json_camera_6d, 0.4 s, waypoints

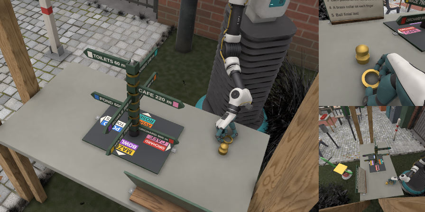R 332 169 1494, 19 94 27, -91 27 -31, 27, tips 16 18 107, 16 76 107, 6 43 69, -10 40 62, -21 39 56. Base. Camera 1187, 4 -68 -73
{"arm": {"position": [0.332, 0.169, 1.494], "rotation": [0.361, 0.187, -0.914, -0.913, 0.271, -0.305], "gripper": 0.027, "thumb": [0.016, 0.018, 0.107], "index": [0.016, 0.076, 0.107], "middle": [0.006, 0.043, 0.069], "ring": [-0.010, 0.040, 0.062], "little": [-0.021, 0.039, 0.056]}, "base": [0.000, 0.000, 0.000]}

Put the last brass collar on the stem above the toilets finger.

{"arm": {"position": [0.317, 0.122, 1.442], "rotation": [0.357, 0.189, -0.915, -0.916, 0.261, -0.304], "gripper": 0.012, "thumb": [0.017, 0.028, 0.105], "index": [0.017, 0.066, 0.105], "middle": [0.006, 0.043, 0.065], "ring": [-0.010, 0.041, 0.058], "little": [-0.021, 0.040, 0.053]}, "base": [0.000, 0.000, 0.000]}
